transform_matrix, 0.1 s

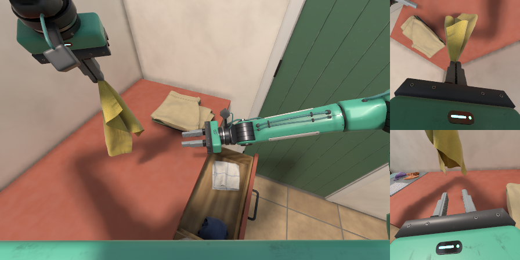R 481 33 1004, -1 99 -14, 100 1 0, 33. L 456 219 1264, 39 12 -91, -30 95 -1, 2. Base. Head 0 48. Camera 134 0 1444, 67 0 -75, 0 -100 0
right matrix: -0.005 1.000 -0.011 0.481 0.144 0.011 0.990 0.033 0.990 0.003 -0.144 1.004; gripper: 0.033
left matrix: -0.868 -0.301 0.394 0.456 -0.277 0.954 0.119 0.219 -0.412 -0.006 -0.911 1.264; gripper: 0.002
base: 0.000 0.000 0.000
head: -0.001 0.839

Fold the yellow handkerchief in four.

right matrix: -0.011 0.998 -0.063 0.482 0.109 0.064 0.992 0.039 0.994 0.004 -0.110 1.005
left matrix: -0.899 -0.165 0.406 0.451 -0.153 0.986 0.062 0.221 -0.411 -0.006 -0.912 1.266; gripper: 0.000
head: -0.003 0.839
